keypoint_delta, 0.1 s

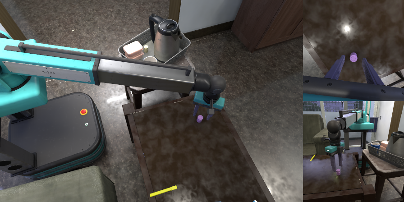R 255 891 448, 0 100 0, -94 0 33, 58. Camera 1432, 0 86 51, 100 0 0

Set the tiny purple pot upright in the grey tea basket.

R500526500
